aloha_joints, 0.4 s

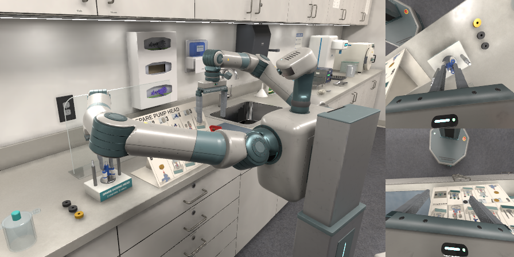R joints 116 6 -79 101 -62 98 -81, 435 79 235, 0 0 -100, 0 100 0, 128. L joints -33 109 38 100 106 -92 10, 504 554 113, -1 0 -100, 19 98 0, 25. Torso joints 636. Base. Camera -480 891 615, 75 -57 -34, -61 -79 0
[-0.574, 1.895, 0.670, 1.737, 1.844, -1.600, 0.169, 0.19, 2.021, 0.111, -1.374, 1.759, -1.082, 1.710, -1.414, 1.00, 0.636, 0.000, 0.000, 0.000]

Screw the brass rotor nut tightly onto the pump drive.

[-0.493, 1.957, 0.696, 1.659, 1.920, -1.706, 0.139, 0.19, 2.021, 0.111, -1.374, 1.759, -1.082, 1.710, -1.413, 1.00, 0.636, 0.000, 0.000, 0.000]
